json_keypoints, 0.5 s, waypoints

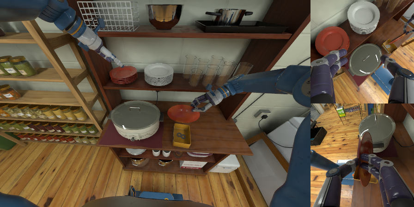R 569 -183 288, -16 78 -60, 99 8 -15, 0, tips 0 -12 145, 12 4 145, -12 3 144. L 624 218 520, 43 -39 -81, -70 -72 -3, 80, tips 0 53 146, 12 -44 147, -12 -44 147. Camera 163 4 705, 72 4 -70, 6 -100 0
{"right": {"points": [587.6, -277.2, 360.4, 558.9, -183.9, 289.9, 578.6, -182.3, 286.9], "thumb": [0.0, -12.2, 144.6], "index": [11.5, 3.7, 145.0], "middle": [-11.5, 2.8, 144.3]}, "left": {"points": [571.9, 264.3, 617.4, 589.1, 181.6, 518.6, 658.6, 253.4, 521.2], "thumb": [0.0, 53.1, 146.0], "index": [11.5, -44.0, 146.9], "middle": [-11.5, -44.0, 146.9]}}

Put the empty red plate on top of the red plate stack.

{"right": {"points": [564.4, -256.0, 398.3, 567.2, -157.5, 329.2, 586.6, -156.8, 333.9], "thumb": [0.0, 5.9, 135.5], "index": [11.5, -12.5, 135.8], "middle": [-11.5, -7.3, 139.5]}, "left": {"points": [595.0, 279.5, 560.3, 630.7, 193.3, 477.8, 685.7, 229.7, 491.0], "thumb": [0.0, 35.9, 146.1], "index": [11.5, -27.8, 147.0], "middle": [-11.5, -27.8, 147.0]}}
